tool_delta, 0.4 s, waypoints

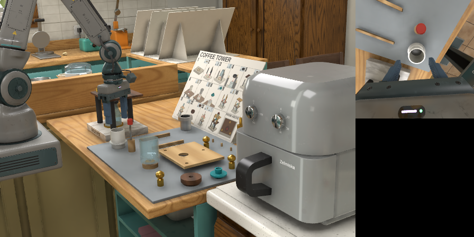R -226 421 1525, 1 100 0, -57 0 -82, 67. Base. Camera 1422, -1 27 96, 100 5 0

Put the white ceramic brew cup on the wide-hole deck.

R503506555500500506500 B500500500
